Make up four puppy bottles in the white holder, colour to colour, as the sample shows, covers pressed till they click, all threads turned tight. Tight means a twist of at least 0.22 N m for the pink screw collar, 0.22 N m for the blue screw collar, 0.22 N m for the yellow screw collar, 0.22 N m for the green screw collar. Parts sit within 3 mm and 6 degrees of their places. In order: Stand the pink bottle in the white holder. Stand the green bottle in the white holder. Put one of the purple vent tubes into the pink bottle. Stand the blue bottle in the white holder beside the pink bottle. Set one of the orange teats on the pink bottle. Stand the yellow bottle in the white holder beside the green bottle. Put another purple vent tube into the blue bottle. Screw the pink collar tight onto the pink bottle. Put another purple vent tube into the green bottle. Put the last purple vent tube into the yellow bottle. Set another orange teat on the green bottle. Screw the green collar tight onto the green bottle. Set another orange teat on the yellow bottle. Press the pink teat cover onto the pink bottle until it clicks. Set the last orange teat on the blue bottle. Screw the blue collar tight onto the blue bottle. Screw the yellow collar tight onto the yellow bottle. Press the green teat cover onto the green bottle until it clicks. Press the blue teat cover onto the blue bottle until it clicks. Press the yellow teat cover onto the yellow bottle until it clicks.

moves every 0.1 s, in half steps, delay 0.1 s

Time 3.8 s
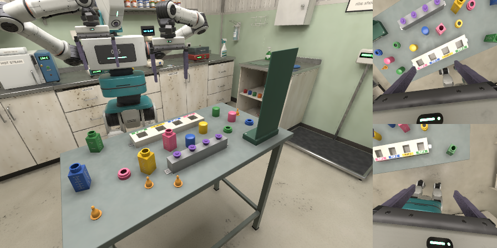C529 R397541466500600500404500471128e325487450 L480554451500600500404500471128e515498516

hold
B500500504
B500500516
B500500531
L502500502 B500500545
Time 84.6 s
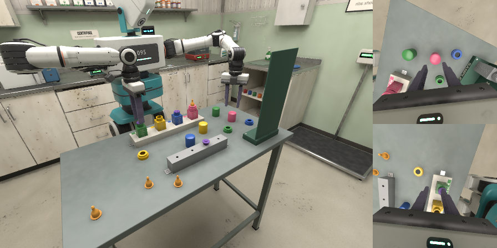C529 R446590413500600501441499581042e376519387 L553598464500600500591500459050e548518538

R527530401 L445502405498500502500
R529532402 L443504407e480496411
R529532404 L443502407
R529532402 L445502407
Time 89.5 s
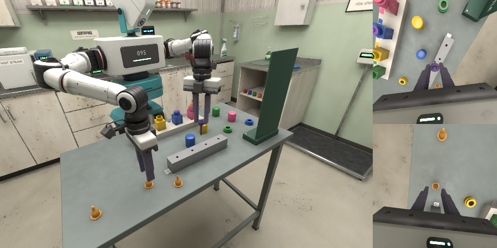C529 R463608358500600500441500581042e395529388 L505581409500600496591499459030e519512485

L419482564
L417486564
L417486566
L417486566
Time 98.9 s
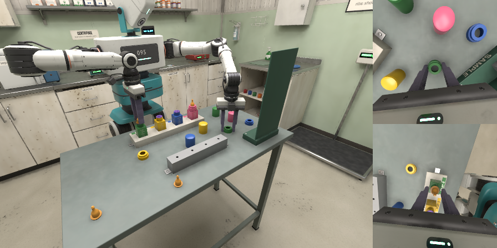C529 R441594429500600500441500581042e379519387 L549621445500600500600500492046e544527516

Re500502500 Le504528510
Re500498500 Le505534512
R500498500 Le502530508
R500478500 L494482500500494500500
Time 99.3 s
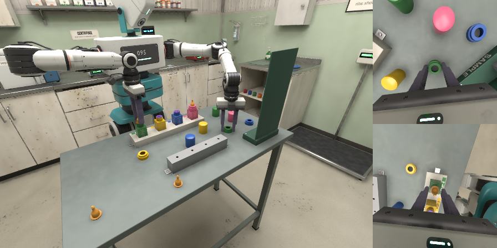C529 R441594429500600500441500581042e379519387 L549621445500600500600500492046e544534518

R500446500 L482454499500484500500
R497426488 L458438494500474500500
R495422472 L431438489500464500500
R491446442 L415444486502460500500
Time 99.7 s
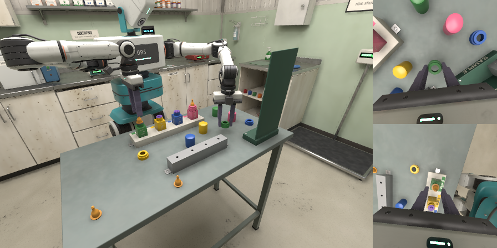C529 R441580426500600500441500581042e376513388 L540610444501600499599499511046e545528518

R488478414 L409450486502460502500
R485508399 L407454485500458502500
R485524397 L407454485500458502500
R485532399e462520504 L407456487500458502500
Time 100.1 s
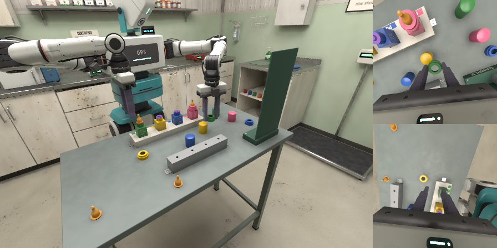C529 R438580405500600501441499581042e365517389 L520599441500600500592500540046e542523512

R485538399e470520503 L407456487500458500500
R487538399e478518503 L407456487500458500500
R487540401 L405456487502458502500
R485538401 L407456487502458502500
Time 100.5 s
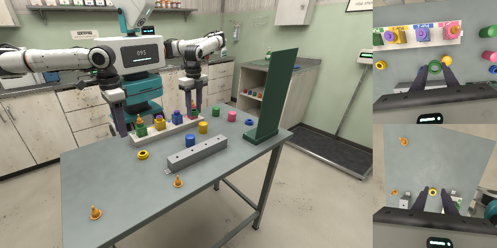C529 R435589381500600501441499581042e361521389 L497588437500600500572500570046e536517503

R485538401 L407456485500458500500
R485540401 L407456485500458500500
R487540399 L407456487500458502500
R489538400 L405458487500458502500
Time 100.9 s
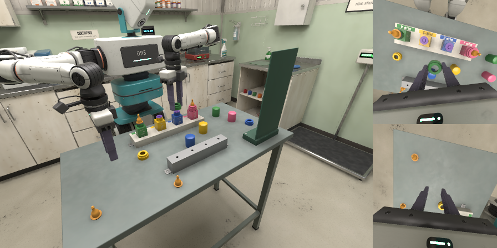C529 R432596362500600501441499581042e362525389 L480580435500600500550500587046e527510493

R489538400 L405462485500460500500
R487538401 L403470485500460500500
R487538401 L399478485498458500500
R492532414 L401496485498458502500
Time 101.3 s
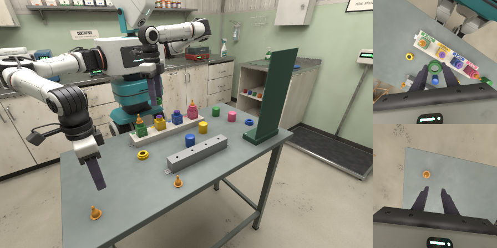C529 R429605340500600501441499581042e371529387 L458573431501600500521500598046e512504483

R495524436 L407520485500458502500
R500514462 L427552490500460502500
R503506484 L454580494500462500500
L478582497498472500500
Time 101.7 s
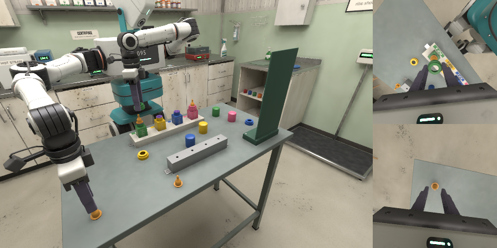C529 R428608331500600501441500581042e378532386 L442583429501600501491499600046e500506475

L494564498
L500540500
L502518500
L500506500
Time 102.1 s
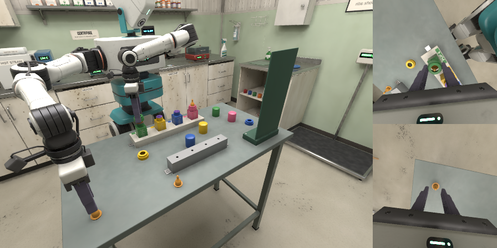C529 R428608331500600500441500581042e378532386 L441593429500600500486500599046e500510474

hold
hold
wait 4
L502504500
L502506500500502500500
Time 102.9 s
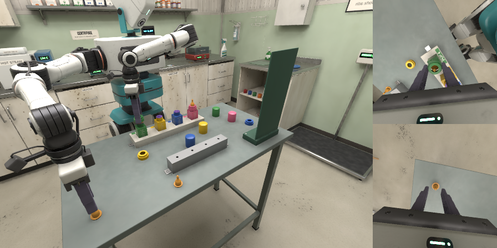C529 R428608331500600500441500581042e378532386 L442593429500600500486500599046e500510474

L500510500500514500500
L500512500500530500500
L502514500500536500500
L502512500500534500500
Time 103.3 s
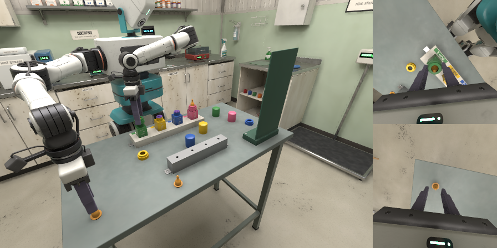C529 R428608331500600500441500581042e378532386 L442596429500600500504500600046e500513473

L500506500500522500500
hold
hold
L500502500
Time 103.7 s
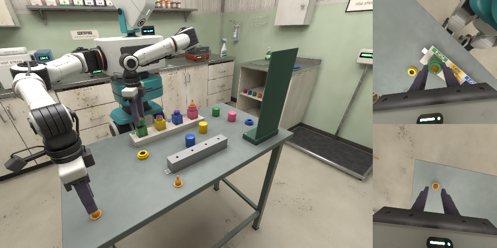C529 R428608331500600500441500581042e378532386 L442597429500600500514500599046e500513473

L500504500500506500500
L500504500500544500500
L500502500500586500500
L502502500500606500500
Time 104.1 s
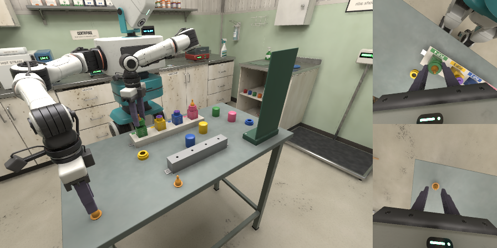C529 R428608331500600500441500581042e378532386 L442597429500600500545500589046e501515473

L502502500500610500500
L502502500500610500500
L502502500500610500500
L502502500500610500500
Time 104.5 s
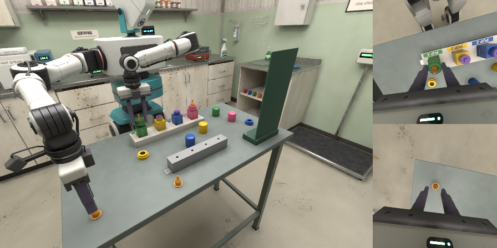C529 R428608331500600500441500581042e378532386 L442597429500600500596500528046e502519473

L500502500500610500500
L502502500500608500500
L502502500500608500500
L502502500500610500500
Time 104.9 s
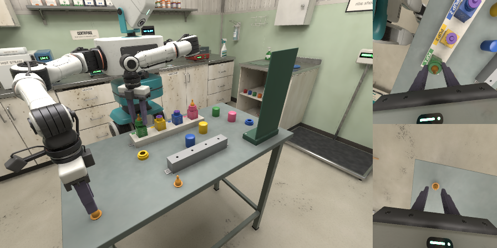C529 R428608331500600500441500581042e378532386 L442597428499600500586500449046e502521473

L502502500500610498500
L502502500500610498500
L500502500500610500500
L500502500500610500500
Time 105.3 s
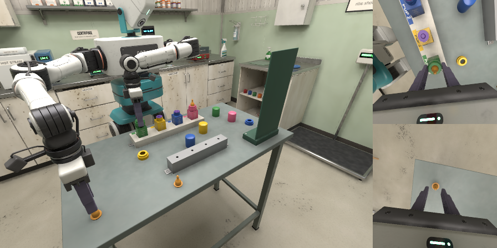C529 R428608331500600500441500581042e378532386 L442597429500600500520500402046e503523472

L500502500500608500500
L500502500500608500500
L500502500500610500500
L500502500500610500500
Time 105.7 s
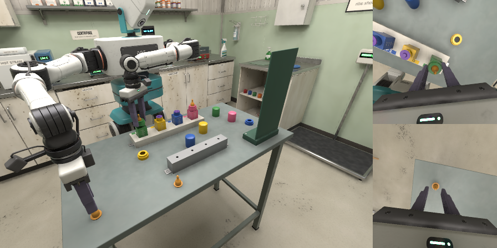C529 R428608331500600500441500581042e378532386 L442597429500600500442500418046e503525472

L500502500500610500500
L500502500500610500500
L500502500500610500500
L500502500500610500500
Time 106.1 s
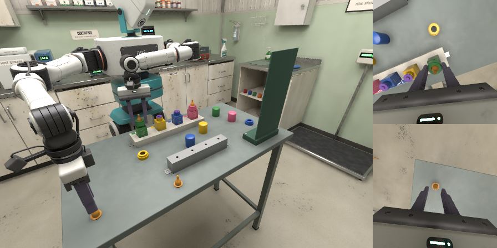C529 R428608331500600500441500581042e378532386 L442598429500600500401500487046e503527472

L500502500500610500500
L500502500500610500500
L500502500500602500513
L500502500500564500500
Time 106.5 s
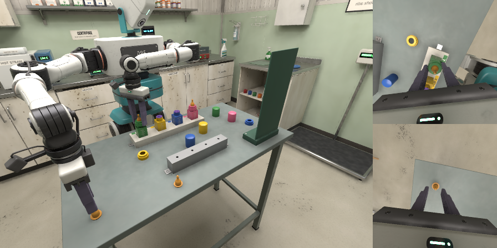C529 R428608331500600500441500581042e378532386 L442598429500600500422500562046e503528472

hold
hold
L500500500500492500500
L500500500500456500500
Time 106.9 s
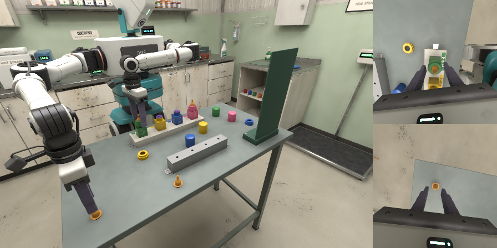C529 R428608331500600500441500581042e378532386 L442598429500600500427500568059e503528472

L500500500500418500500
L500500500500400500500
L500498500500396500500
L500498500500396500500
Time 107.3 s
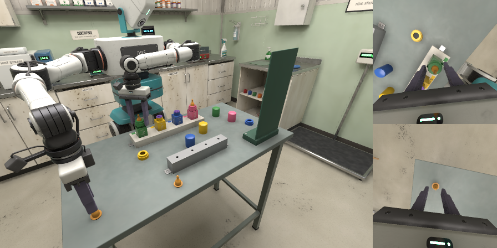C529 R428608331500600500441500581042e378532386 L442598429500600500400500506059e503527472

L500500500500396500500
L500502500500396500500
L500500500500396500500
L500500500500398500500
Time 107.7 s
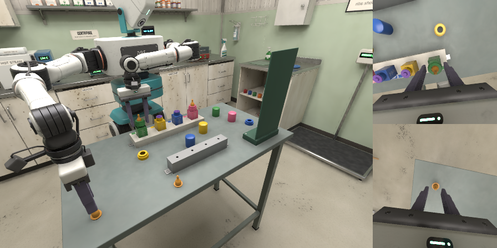C529 R428608331500600500441500581042e378532386 L442598429500600500431500427059e503526472

L500500500500398500500
L500500500500396500500
L500500500500396500500
L500500500500396500500
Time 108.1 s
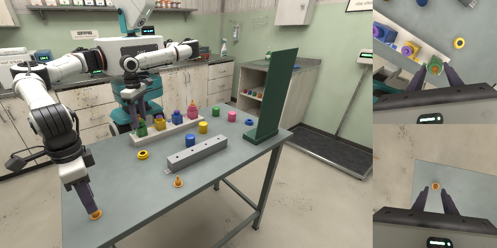C529 R428608331500600500441500581042e378532386 L442598429500600500492500400059e503524472

L500500500500396500500
L500500500500396500500
L500500500500396500500
L500500500500396500500
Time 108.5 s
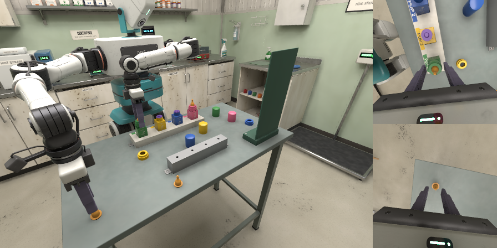C529 R428608331500600500441500581042e378532386 L442598429500600500572500431059e502523472

L500500500500396500500
L500500500500396500500
L500500500500396500500
L500500500500396500500
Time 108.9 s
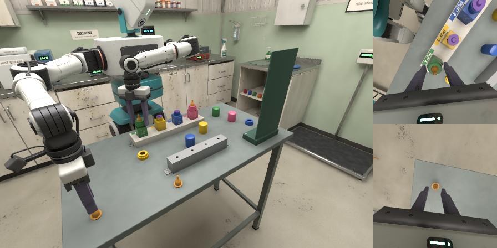C529 R428608331500600500441500581042e378532386 L442598429500600500600500492059e502521472

L500500500500398500500
L500500500500398500500
L500500500500396500500
L500500500500396500500
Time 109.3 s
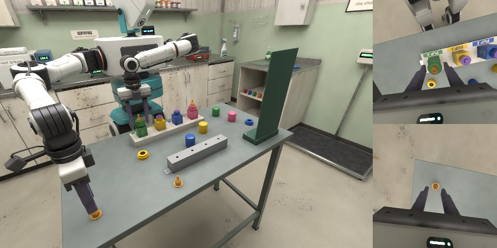C529 R428608331500600500441500581042e378532386 L442598429500600500577500564059e502519473

L500500500500396500500
L500500500500396500500
L500500500500396500500
L500498500502396500500e490476500
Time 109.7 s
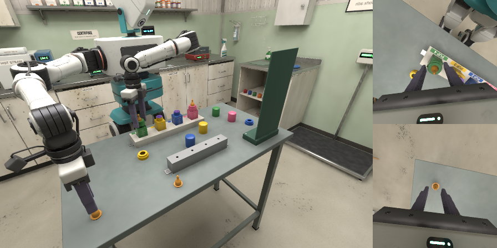C529 R428608331500600500441500581042e378532386 L442598429500600499509501600059e501516473

L500500500502404500500
L500500500500440500500
hold
hold
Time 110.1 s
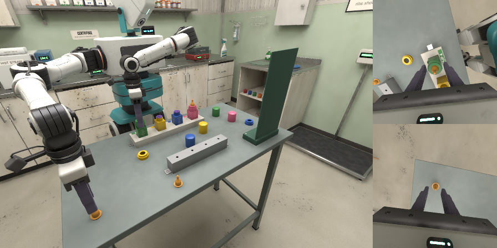C529 R428608331500600500441500581042e378532386 L442598429500600500463500593059e500512473

L500500500500500500460
L500500500500500500460
L500500500500500500460
hold
L500500500500500500460
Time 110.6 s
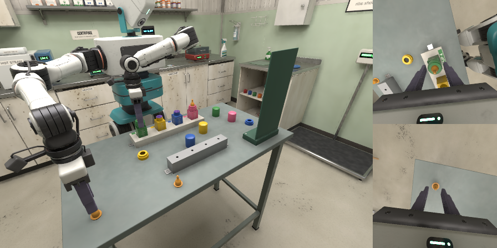C529 R428608331500600500441500581042e378532386 L442598429500600500463500593046e500512473

L500500500500500500490
L500500500500500500490
L500500500500500500490
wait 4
L500500500500544500500
L500500500500588500500
L500500500500602500500
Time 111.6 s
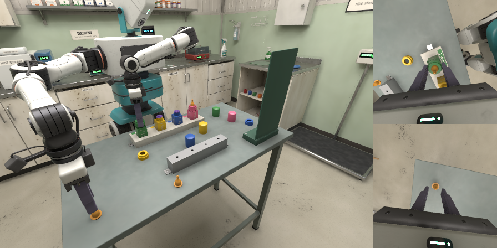C529 R428608331500600500441500581042e378532386 L442598429500600500485500599046e500514473

L500502500500602500500
L500502500500604500500
L500500500500604500500
L500500502500604500500
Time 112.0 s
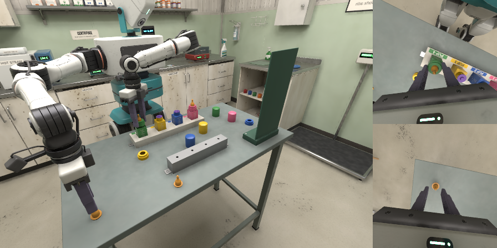C529 R428608331500600500441500581042e378532386 L442598428500600500558500581046e501517473

L500502502500604500500
L502502502500604500500
L502502500500604500500
L502502500500604500500
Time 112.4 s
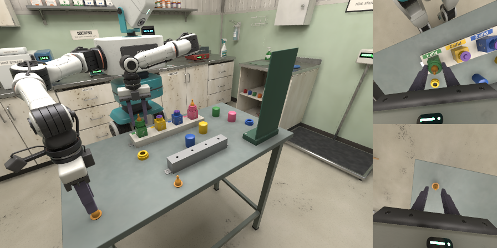C529 R428608331500600500441500581042e378532386 L442598428500600500599500517046e502520472

L502502502500604500500
L502502502500604498500
L500502502500604498500
L500502500500604498500
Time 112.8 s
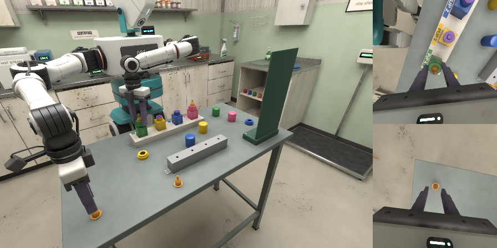C529 R428608331500600500441500581042e378532386 L442598429500600499582500442046e503522472

L500502500502604500500
L502502500502604500500
L502502500500604500500
L502502502500604500500
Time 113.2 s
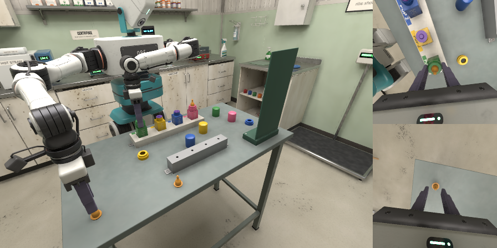C529 R428608331500600500441500581042e378532386 L442598429500600500517500402046e503524472

L500502500500604500500
R500500500 L500502500500604500500
L500502500500604500500
L500502500500604500500
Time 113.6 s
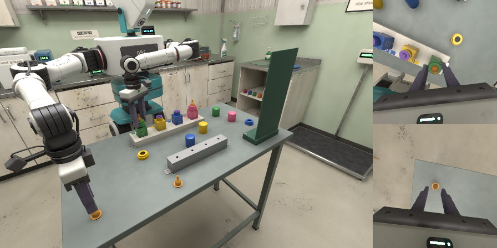C529 R428608331500600500441500581042e378532386 L442598429500600500443500418046e503526472

L500502500500604500500
L500502500500604500500
L500502500500604500500
L500502500500604500500
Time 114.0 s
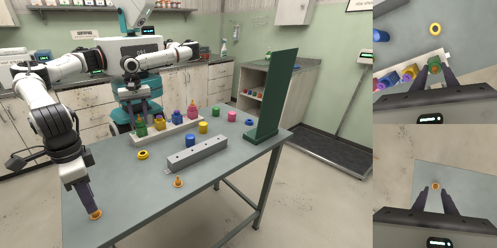C529 R428608331500600500441500581042e378532386 L442599429500600500402500482046e503527472

L500502500500604500500
L500502500500604500500
L500502500500596500512
L500500500500560500500
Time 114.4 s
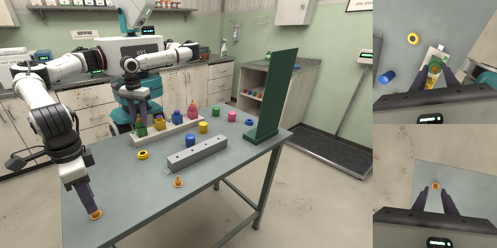C529 R428608331500600500441500581042e378532386 L442599429500600500417500556046e503528472

L500500500500522500500
hold
hold
hold
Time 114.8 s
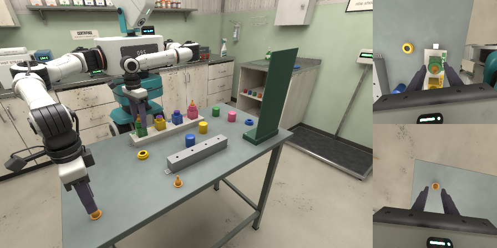C529 R428608331500600500441500581042e378532386 L442599429500600500428500570058e503528472

L500500500500492500500
L500500500500456500500
L500500500500416500500
L500500500500398500500
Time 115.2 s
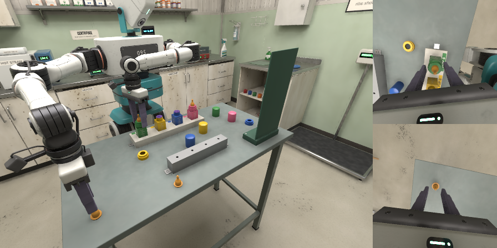C529 R428608331500600500441500581042e378532386 L442599429500600500414500552058e503527472

L500500500500394500500
L500500500500394500500
L500500500500394500500
L500500500500394500500
